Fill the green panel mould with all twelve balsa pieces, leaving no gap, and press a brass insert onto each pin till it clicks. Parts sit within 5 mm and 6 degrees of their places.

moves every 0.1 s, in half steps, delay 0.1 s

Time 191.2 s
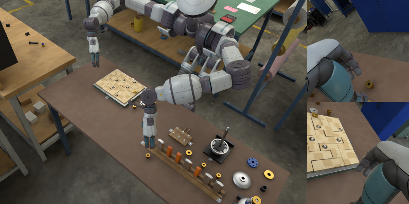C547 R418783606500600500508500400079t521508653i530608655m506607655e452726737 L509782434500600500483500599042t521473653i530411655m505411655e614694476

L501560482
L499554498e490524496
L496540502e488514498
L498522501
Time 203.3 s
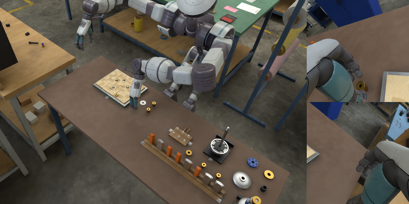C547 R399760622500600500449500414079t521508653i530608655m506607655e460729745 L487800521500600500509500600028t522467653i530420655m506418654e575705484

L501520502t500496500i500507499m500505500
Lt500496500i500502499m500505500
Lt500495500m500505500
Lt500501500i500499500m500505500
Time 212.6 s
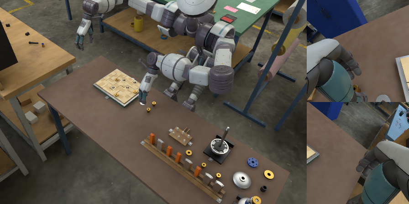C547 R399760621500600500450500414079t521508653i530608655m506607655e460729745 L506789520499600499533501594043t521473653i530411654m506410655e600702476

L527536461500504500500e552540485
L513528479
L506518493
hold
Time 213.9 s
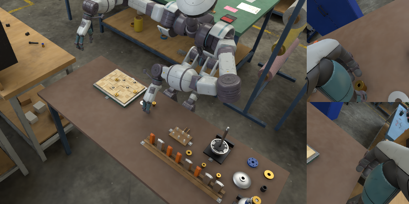C547 R399760621500600500449500414079t521508653i530608655m506607655e460729745 L510802515499600500535501594032t521468653i530416654m506417654e606713473

L500508500t500496500i500504500m500504500
Lt500496500i500504500m500504500
Lt500496500i500504500m500504500
Lt500496500i500504500m500504500
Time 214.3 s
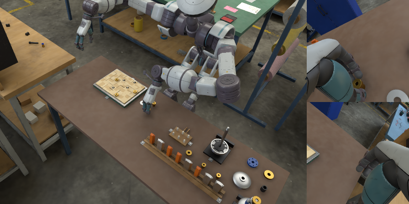C547 R399760622500600500449500414079t521508653i530608655m506607655e460729745 L510803515499600499535501594022t522464653i530421654m506422654e606713473

Lt500496500i500504500m500505500
Lt500496500i500504500m500501500
Lt499500500i500499500
Lt500496499i500501499m500501499
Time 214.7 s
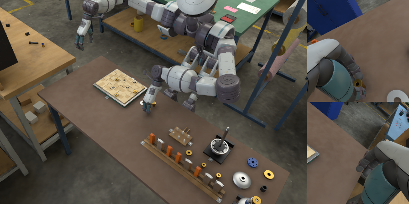C547 R399760622500600500449500414079t521508653i530608655m506607655e460729745 L510803515499600499535501594018t522462654i530424655m506424655e606713473

Lt501493498i500504499m500503499
hold
Lm500503499
Li500504499m500503499
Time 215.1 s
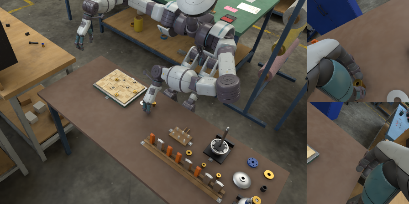C547 R399760622500600500449500414079t521508653i530608655m506607655e460729745 L510803515499600499535501594016t522460653i530424655m506425654e606713473

hold
L500496500t500495499
L500486500
L497472503
L492456512
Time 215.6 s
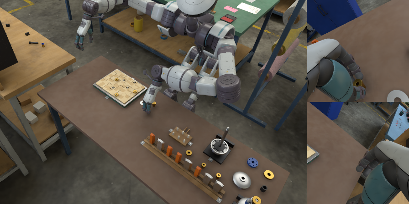C547 R399760621500600500449500414079t521508653i530608655m506607655e460729745 L509801515499600499535501594016t522461653i530424655m506426654e606712473

L480444530e471464508
L463440552t500493498i500505498e441462515
L450448573t500492498m500503499e415468524
L442456584t501491498i499505498e398474531
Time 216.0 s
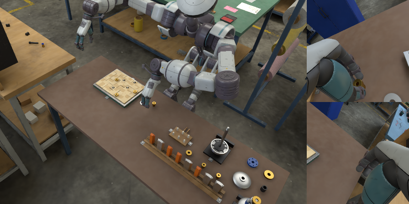C547 R399760621500600500449500414079t521508653i530608655m506607655e460729745 L505790522499600500535501594015t522461653i530425654m506426654e596705476

L442470591e393484535
L438468590e392482542
L438480592e389492550
L435482594e392494553
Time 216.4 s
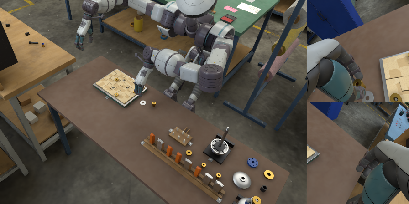C547 R399760622500600500449500414079t521508653i530608655m506607655e460729745 L493784540499600500535501594015t522460653i529424654m505426654e574702485

L435490594e394500559
L437496593e398502563
L437502593e402510566
L437506593e407514568
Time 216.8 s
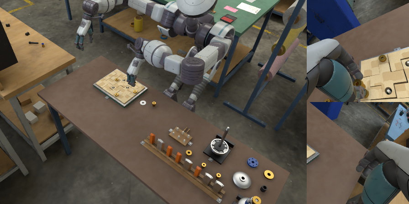C547 R399760622500600500449500414079t521508653i530608655m506607655e460729745 L480782559499600500534501594015t522460653i529424654m505426654e554702497

L441514587e415518567
L449524577e429528559
L460528560e444556547
L472534542e461566531
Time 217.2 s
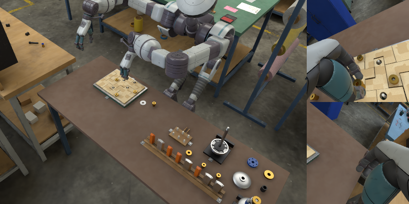C547 R399760622500600500449500414079t521508653i530608655m506607655e460729745 L468785576500600500535501594015t522460653i529424654m505426654e538709510

L482534525e478558515
L492526512e493542503
L498516505e496532502
hold
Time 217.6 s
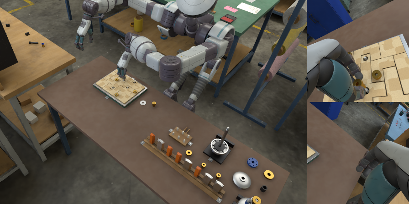C547 R399760621500600500450500414079t521508653i530608655m506607655e460729745 L465791581499600500535500594015t522460653i529424654m505426654e535718512

hold
hold
hold
L502506499501500502500
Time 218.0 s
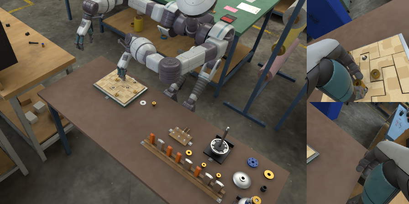C547 R399760622500600500449500414079t521508653i530608655m506607655e460729745 L465792581499600500535501594015t522460653i529424654m505426654e535719512

L503510501
L503514501e500520500
L501514502e500532500
L500516500e503540497
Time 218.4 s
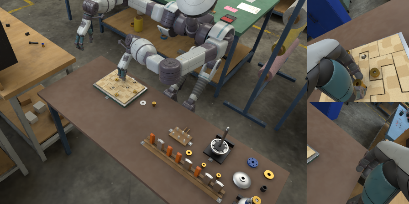C547 R399760622500600500449500414079t521508653i530608655m506607655e460729745 L465794581498600500535501594015t522460653i529424654m505426654e536722511

L500518500e503538497
L500516500e503526497
L500514500t500492498
hold
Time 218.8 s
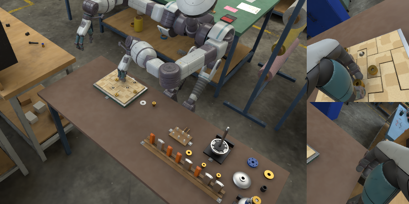C547 R399760621500600500449500414079t521508653i530608655m506607655e460729745 L465797581498600500535500594015t522460653i529424654m505426654e536728511

hold
L500500500
hold
hold
Lt500496499i500503499m500502499
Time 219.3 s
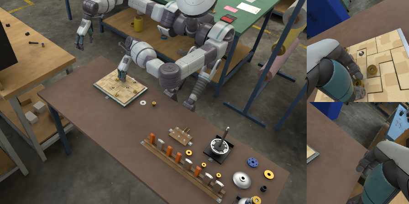C547 R399760622500600500449500414079t521508653i530608655m506607655e460729745 L465798581498600500535501594015t521460653i529424654m505426654e536728511

L500502500t501500500i500501500m500501500
Lt500501500i500499500m500499500
hold
Lt500501500i500499500m500498500
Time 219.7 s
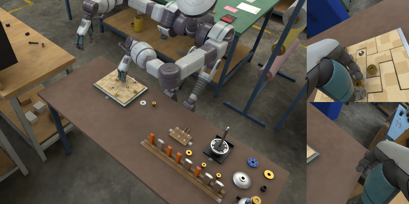C547 R399760622500600500449500414079t521508653i530608655m506607655e460729745 L465798581498600500535501594018t522462653i530423654m505425655e536728511

L500498500i500499500m500498500
L500490500t500505500i500495500m500494500
L501480502t500508500i500491500m500491500
L503476503t500508500i500491500m500491500
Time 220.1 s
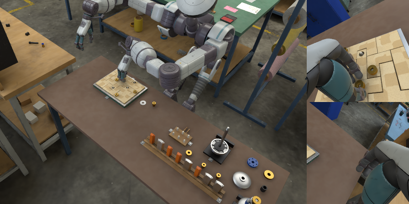C547 R399760622500600500449500414079t521508653i530608655m506607655e460729745 L465796581498600500535500594028t522466653i530418654m505418655e536728511

L507478508i500495500
L516488517
L522496528499500498500
L522502528
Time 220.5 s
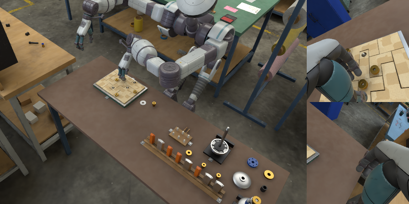C547 R399760621500600500449500414079t521508653i530608655m506607655e460729745 L468793584499600500535501594038t521471653i530413654m505413655e535727512

L515506520e491500510
L506516508
L501526502
L500530500
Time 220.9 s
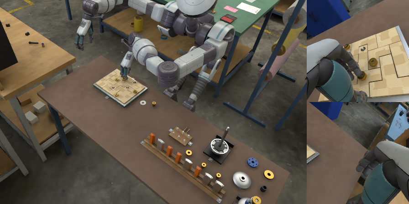C547 R399760622500600500449500414079t521508653i530608655m506607655e460729745 L470796587499600500535501594038t521471653i530413654m505413655e534729513

L502528499
L503534501i500499501
L501538502
Li500498502
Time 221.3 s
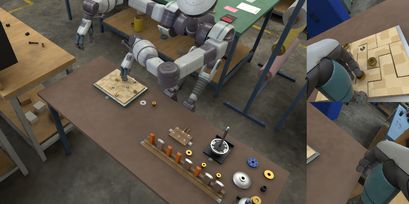C547 R400760622500600500450500414079t521508653i530608655m506607655e460729745 L470797586496600497534504594037t521471653i530414653m505413655e534729514

hold
hold
L500510500504500494500t500502500i500494503m501498500
L502484499502500499500e504486494
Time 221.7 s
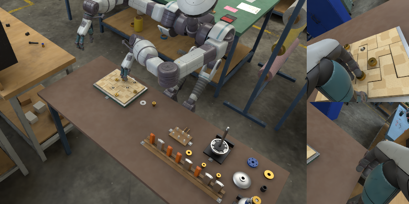C547 R400760622500600500449500414079t521508653i530608655m506607655e460729745 L470797586496600497534505594038t521472653i530414654m506412655e533729514

L508466488502502499500i500493502m500498500e513474484
L519454477i500498500e525470470
L539456454501506497500i500501499e545446451
L555464434501508497500i500502499e563396442
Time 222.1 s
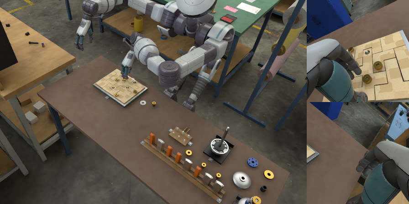C547 R399760622500600500449500414079t521508653i530608655m506607655e460729745 L473789582496600497536504593043t521473653i530409656m506411655e538723509

L568474418501510497500i500502499e582358436
L576482411503512497500e601372435
L579488409503512497500e613428428
L579492407501512497500e620468425
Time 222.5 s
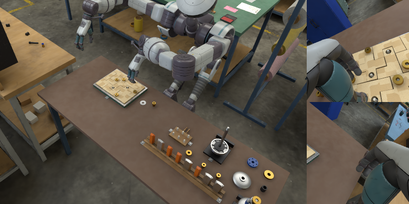C547 R399760622500600500449500414079t521508653i530608655m506607655e460729745 L488785565496600498543503590042t521473653i530411655m506410655e557700496

L577500408501512497500e626490427
L577504408500512496500e632490433
L578510410500512496500e639498439
L576512412501510497500e644510445
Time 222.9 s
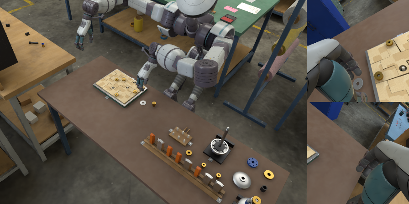C547 R399760621500600500450500414079t521508653i530608655m506607655e460729745 L503786547498600499551502586042t521473653i530411655m506410655e583698482

L571520419501510497500e640532451
L561526427501510497500e627532463
L546532444
L533532460500504500500
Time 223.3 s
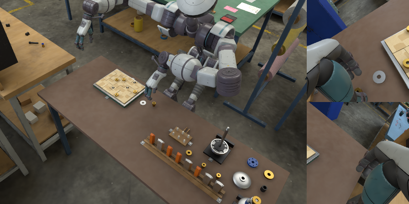C547 R399760621500600500450500414079t521508653i530608655m506607655e460729745 L516791532499600500557501582042t521473653i530411655m506410655e608704474

L517526478
L509520490500502500500
L501512497
hold
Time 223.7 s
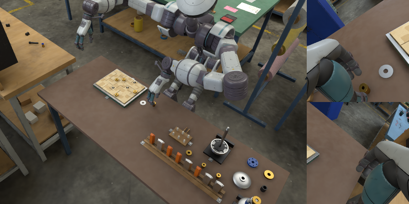C547 R399760622500600500449500414079t521508653i530608655m506607655e460729745 L519795529499600500558501582042t521473653i530411655m506410655e613707473

hold
hold
L500510500t500496500i500504500m500504500
L500522500t500495500i500505500m500505500e492510501
L500532500t500495500i500505500m500505500e489514500
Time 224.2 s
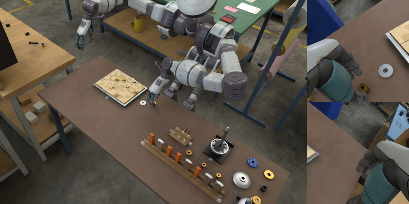C547 R399760622500600500449500414079t521508653i530608655m506607655e460729745 L519797529499600500558501582036t521470653i530414655m506414655e613708473

L500532500t500496500i500506500m500506500
L503528501t500496500i500505500m500505500
L500516500t500496500i500506500m500506500
L500508500t500496500i500506500m500506500
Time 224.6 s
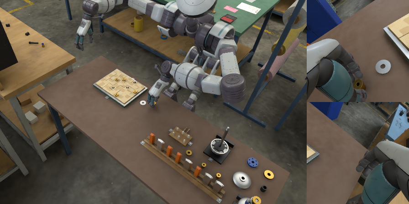C547 R399760621500600500449500414079t521508653i530608655m506607655e460729745 L519802529499600500558501582024t522465653i530421655m506420655e612711473

Lt500495500i500506500m500506500
Lt500495500i500506500m500506500
Lt499500500i500500499m500503500
Lt500496499i500503499m500501499
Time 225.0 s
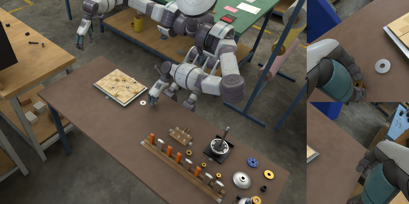C547 R399760622500600500449500414079t521508653i530608655m506607655e460729745 L519803529499600500558501582017t522463654i530426655m506426655e611712473

Lt500492497i500505498m500501498
Lt501489497i500507498m500502498
Lm500503498
L500500500m501504499
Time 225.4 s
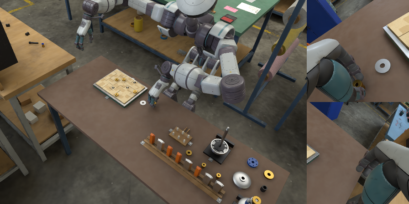C547 R399760621500600500449500414079t521508653i530608655m506607655e460729745 L519803529499600500558501582015t521461653i530426654m505425654e611712473

hold
hold
L500490500
L498480501
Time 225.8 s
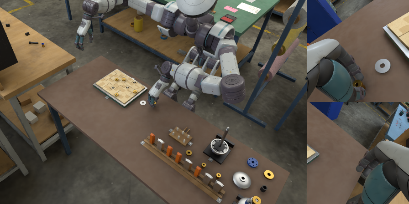C547 R399760622500600500449500414079t521508653i530608655m506607655e460729745 L519802529499600500558501582015t521462653i530427654m506425655e612712473

L493462503
Re500500500 L480450508e485464506
L456442518e457454511
L432444530e429460516
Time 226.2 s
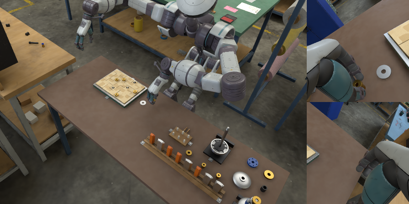C547 R399760621500600500449500414079t521508653i530608655m506607655e460729745 L515793530499600500558501582015t521462653i530427654m506425655e608705474

L415452539e406468524
L403460544e398474527
L400470546e394480533
L399476544e395488539
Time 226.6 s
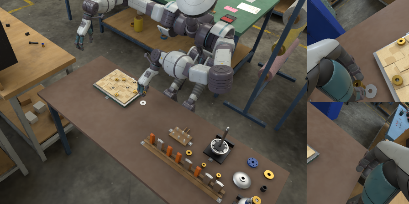C547 R399761622500600500449500414079t521508653i530608655m506607655e460729745 L497785539500600500558500582015t521462653i530427654m506425655e588700479

L399480544e400490541
L400486546e403496544
L398492546e405502548
L398496546e409510548
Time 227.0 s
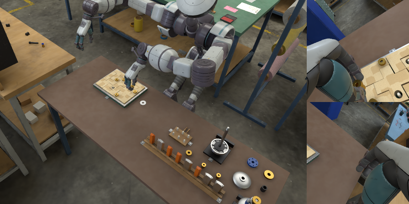C547 R399760621500600500449500414079t521508653i530608655m506607655e460729745 L476782548500600500558500582015t521462653i530427654m506425655e568699488

L398504546e411514552
L402510545e416514554
L412520538t503491498m500504498e427518549
L425526533e439526542
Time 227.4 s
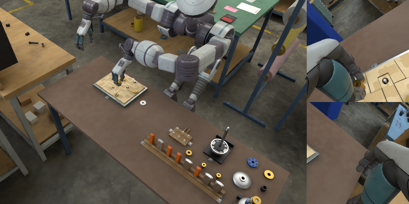C547 R399760622500600500449500414079t521508653i530608655m506607655e460729745 L457784557500600500558500582015t522462653i530427654m506425655e551702499

L445532523e455524532
L465538514
L483530505
L493520503
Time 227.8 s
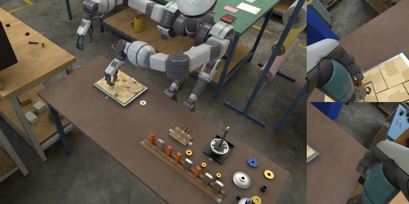C547 R399760622500600500449500414079t521508653i530608655m506607655e460730745 L448790561500600500558500582015t523462653i530427654m506426654e544707504

hold
L500504500501500502500
hold
Lt500491498
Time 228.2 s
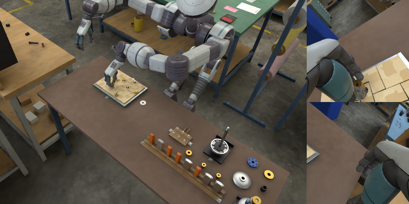C547 R399760622500600500449500414079t521508653i530608655m506607655e460730745 L448791561499600500558501582015t523462653i530427654m506426654e544708504

hold
L502502499
L502508499499500503500
L503512501
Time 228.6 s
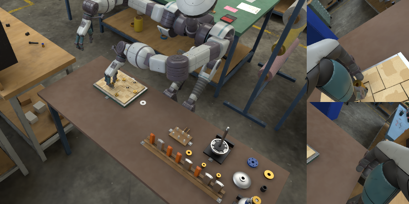C547 R399760622500600500449500414079t521508653i530608655m506607655e460730745 L448792560498600500558501582015t523462653i530427654m506426654e544708504

L503514501
L500514500
L500516500
L500516500
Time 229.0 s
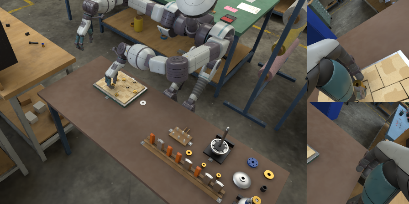C547 R399760622500600500449500414079t521508653i530608655m506607655e460730745 L448795561498600500558502582015t523462653i530427654m506426654e544710504

L500516500e498506501
L500512500e497498503
Le500500500
hold
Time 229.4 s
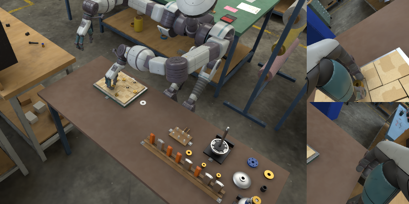C547 R399760621500600500449500414079t521508653i530608655m506607655e460729745 L448797561498600500558502582015t523462653i530427654m506426654e543711504

hold
hold
L500500500t500493498i500504499m500503499
L500502500t500498500i500501500m500501500
Lt500501500i500499500m500499500
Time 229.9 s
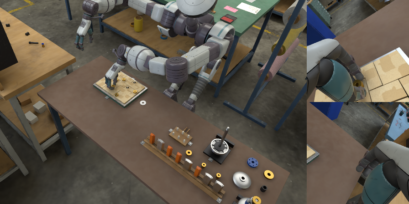C547 R399760622500600500449500414079t521508653i530608655m506607655e460729745 L448798561498600500558502582016t522462653i530426655m506425655e543711504

hold
Lt500501500i500499500m500499500
L500498500i500499500m500499500
L500490500t500503500i500497500m500497500
